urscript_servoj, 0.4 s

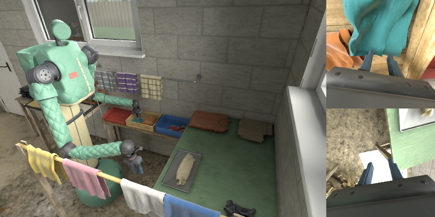R joints 18 15 -7 94 16 -96 -82, 796 -322 938, 24 0 -97, 97 0 24, 40. L joints -31 9 28 97 15 -70 -131, 242 606 642, 0 13 -99, -96 27 4, 36. Torso joints 945. Base. Camera 1348 -1052 1974, -36 77 -53, 92 39 -6
servoj([0.3057, 0.2660, -0.1199, 1.6475, 0.2717, -1.6689, -1.4356]) # right
rq_move(162) # right
servoj([-0.5326, 0.1638, 0.4927, 1.6905, 0.2628, -1.2282, -2.2933]) # left
rq_move(171) # left
set_torso([0.945])
set_base([0.000, 0.000, 0.0000])

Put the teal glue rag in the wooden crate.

servoj([-0.5191, 0.1762, 0.4938, 1.6437, 0.3130, -1.2225, -2.3373]) # left
rq_move(170) # left
